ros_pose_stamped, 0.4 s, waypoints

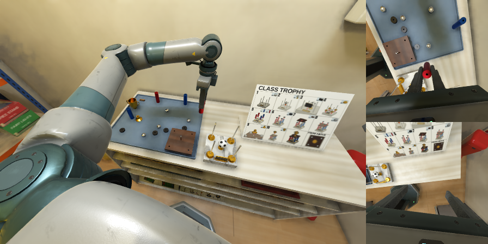R 527 -372 355, 0 0 -100, 0 -100 0, 128. L 594 173 193, 1 0 -100, 99 12 1, 25. Head 28 49. Camera 125 36 603, 58 31 -75, 47 -88 0
right_pose: {position: {x: 0.5271, y: -0.3720, z: 0.3547}, orientation: {x: -1.000, y: 0.000, z: 0.001, w: 0.000}}
right_gripper: {position: 0.1280}
left_pose: {position: {x: 0.5942, y: 0.1732, z: 0.1926}, orientation: {x: 0.663, y: 0.748, z: 0.003, w: 0.001}}
left_gripper: {position: 0.0248}
head: {pan: 0.485, tilt: 0.850}

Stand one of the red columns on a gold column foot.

right_pose: {position: {x: 0.5272, y: -0.3725, z: 0.3550}, orientation: {x: -1.000, y: 0.000, z: 0.001, w: 0.000}}
left_pose: {position: {x: 0.5366, y: 0.0954, z: 0.2509}, orientation: {x: 0.666, y: 0.746, z: 0.002, w: -0.001}}
left_gripper: {position: 0.0000}
